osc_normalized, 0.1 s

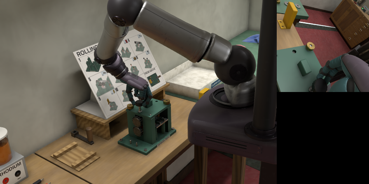R 452 -99 184, 1 -1 -100, -90 -43 0, 24, tips 14 26 124, 24 66 126, 6 65 125, -11 43 56, -22 42 51. Camera -195 950 798, 48 -77 -42, -86 -50 -6

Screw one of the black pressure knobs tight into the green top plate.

[0.003, 0.001, -0.001, -0.002, 0.003, -0.249, 0.81, 0.000, 0.000, 0.000, 0.000, 0.000, 0.000, 0.000, 0.000, 0.000, 0.000, 0.000, 0.000, 0.000, 0.000, 0.000]
